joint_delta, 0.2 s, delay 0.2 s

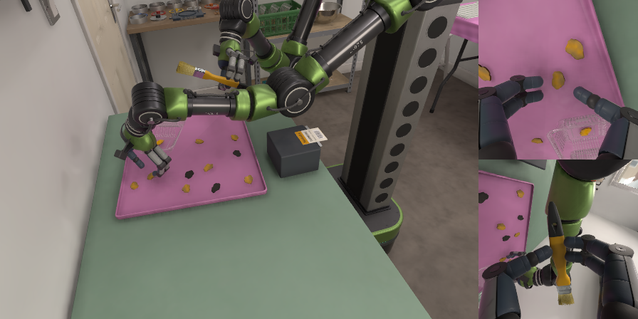R joints -30 26 118 13 -107 -56, 529 172 1051, 20 93 -32, -37 37 85, 15, tips 0 -16 129, 12 16 130, -12 16 130. L joints 4 50 55 28 -76 135, 786 221 863, 0 0 -100, 75 -66 0, 41, tips 0 30 129, 12 -28 130, -12 -28 131. Torso joints 508. Base. Camera 663 900 1411, -14 -75 -64, -97 25 -7

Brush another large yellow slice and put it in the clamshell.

R500500501500499500485t500512493i500490495m500490494 L498495485490529515490t500495500i500505500m500505500 B500500500
